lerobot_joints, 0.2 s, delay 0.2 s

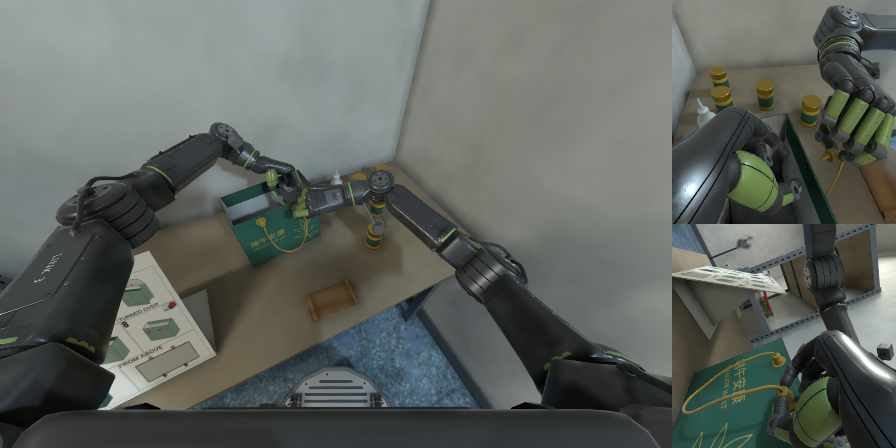R joints 52 15 -53 71 118 -61 -105, 502 95 963, 21 70 -68, -52 67 53, 5, tips 17 30 106, 19 54 108, 6 44 65, -10 42 57, -21 41 53. L joints 79 27 -83 43 132 -80 -36, 558 124 972, -53 -31 -79, -52 85 1, 14, tips 16 -26 124, 15 -68 125, 6 -44 74, -10 -40 66, -21 -39 59. Torso joints 447. Base. Head 0 50. Camera 102 1 1412, 64 0 -77, 0 -100 0
{"right_j1.pos": 52.2, "right_j2.pos": 15.4, "right_j3.pos": -53.4, "right_j4.pos": 71.1, "right_j5.pos": 118.4, "right_j6.pos": -60.8, "right_j7.pos": -105.2, "right_grip.pos": 5, "right_thumb_x.pos": 17.1, "right_thumb_y.pos": 29.6, "right_thumb_z.pos": 106.4, "right_index_x.pos": 18.7, "right_index_y.pos": 54.5, "right_index_z.pos": 108.1, "right_middle_x.pos": 6.4, "right_middle_y.pos": 44.5, "right_middle_z.pos": 64.7, "right_ring_x.pos": -9.7, "right_ring_y.pos": 42.4, "right_ring_z.pos": 57.5, "right_little_x.pos": -21.2, "right_little_y.pos": 40.6, "right_little_z.pos": 52.7, "left_j1.pos": 79.1, "left_j2.pos": 26.7, "left_j3.pos": -82.9, "left_j4.pos": 43.5, "left_j5.pos": 132.3, "left_j6.pos": -79.7, "left_j7.pos": -36.2, "left_grip.pos": 15, "left_thumb_x.pos": 15.6, "left_thumb_y.pos": -26.2, "left_thumb_z.pos": 124.3, "left_index_x.pos": 15.1, "left_index_y.pos": -67.6, "left_index_z.pos": 125.1, "left_middle_x.pos": 6.3, "left_middle_y.pos": -43.8, "left_middle_z.pos": 74.2, "left_ring_x.pos": -9.8, "left_ring_y.pos": -39.9, "left_ring_z.pos": 66.2, "left_little_x.pos": -21.4, "left_little_y.pos": -39.4, "left_little_z.pos": 59.4, "t1.pos": 447.0, "forward.pos": 0.0, "left.pos": 0.0, "turn_left.pos": 0.0, "pan.pos": -0.1, "tilt.pos": 49.9}

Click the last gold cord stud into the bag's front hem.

{"right_j1.pos": 52.2, "right_j2.pos": 15.4, "right_j3.pos": -53.4, "right_j4.pos": 71.1, "right_j5.pos": 118.4, "right_j6.pos": -60.8, "right_j7.pos": -105.2, "right_grip.pos": 2, "right_thumb_x.pos": 16.7, "right_thumb_y.pos": 30.5, "right_thumb_z.pos": 105.8, "right_index_x.pos": 19.6, "right_index_y.pos": 50.0, "right_index_z.pos": 105.1, "right_middle_x.pos": 6.4, "right_middle_y.pos": 44.5, "right_middle_z.pos": 64.4, "right_ring_x.pos": -9.8, "right_ring_y.pos": 42.4, "right_ring_z.pos": 57.2, "right_little_x.pos": -20.9, "right_little_y.pos": 41.1, "right_little_z.pos": 52.4, "left_j1.pos": 79.1, "left_j2.pos": 26.7, "left_j3.pos": -82.9, "left_j4.pos": 43.5, "left_j5.pos": 132.3, "left_j6.pos": -79.7, "left_j7.pos": -36.2, "left_grip.pos": 15, "left_thumb_x.pos": 15.4, "left_thumb_y.pos": -26.1, "left_thumb_z.pos": 124.3, "left_index_x.pos": 15.5, "left_index_y.pos": -67.3, "left_index_z.pos": 125.3, "left_middle_x.pos": 6.1, "left_middle_y.pos": -43.9, "left_middle_z.pos": 73.7, "left_ring_x.pos": -9.9, "left_ring_y.pos": -40.0, "left_ring_z.pos": 65.5, "left_little_x.pos": -21.1, "left_little_y.pos": -39.5, "left_little_z.pos": 59.5, "t1.pos": 447.0, "forward.pos": 0.0, "left.pos": 0.0, "turn_left.pos": 0.0, "pan.pos": 0.0, "tilt.pos": 49.9}
